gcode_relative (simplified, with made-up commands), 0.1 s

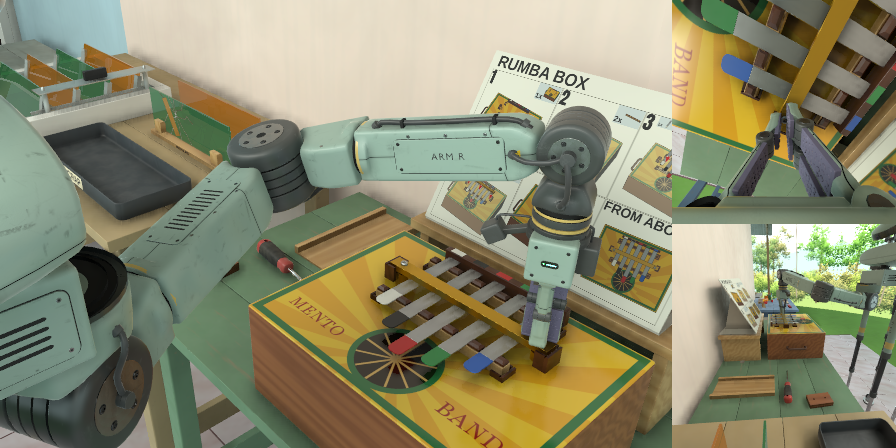R 725 -177 206, -1 0 -100, 91 42 -1, 6. Base. Camera 105 -510 737, 57 66 -50, 75 -66 0

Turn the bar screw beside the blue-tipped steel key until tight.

G91 G1 X-0.1 Y0.3 Z0.0 A-0.3 B-0.1 C-12.4 S0.5
